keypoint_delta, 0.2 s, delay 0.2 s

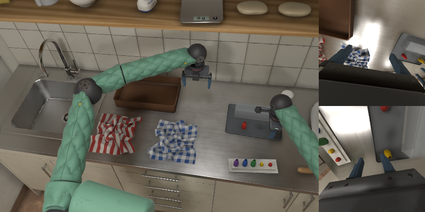R 416 1260 786, -1 100 -1, 19 1 98, 49. L 77 1133 1000, 0 100 0, 98 0 -20, 110. Base. Camera 1351, -8 79 61, 100 10 0

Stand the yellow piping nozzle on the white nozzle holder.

R535505549500500502505499501 L500501501501499499501499499 B500500500
